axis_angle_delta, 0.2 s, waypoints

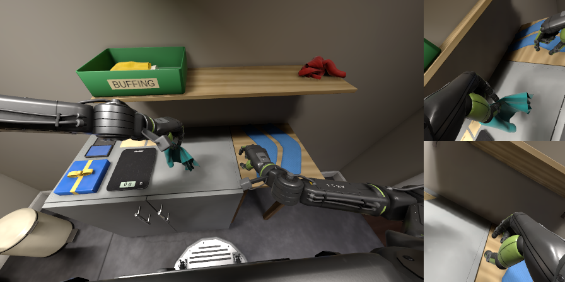R 416 -152 910, 45 22 -86, 89 0 46, 17, tips 15 24 124, 15 69 125, 6 43 74, -10 40 66, -21 39 60. L 420 87 1013, 8 -4 -100, -82 57 -9, 0, tips 15 -40 122, 17 -55 123, 7 -45 63, -10 -43 56, -22 -42 51. Base. Camera 100 -7 1380, 67 -5 -74, -8 -100 0

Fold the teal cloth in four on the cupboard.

right position: 0.0 0.0 0.0; thumb: 0.0 0.0 0.0; index: 0.0 0.0 0.0; middle: 0.0 0.0 -0.1; ring: 0.0 0.0 -0.1; little: 0.0 0.0 0.0
left position: -0.6 -2.1 -2.4; rotation: 0.08 0.09 -0.99 16.5; thumb: 0.1 -0.5 -0.2; index: 0.0 0.4 -0.1; middle: 0.0 0.0 0.0; ring: 0.0 0.0 0.0; little: 0.1 0.1 0.1
base: 0.0 0.0 0.0
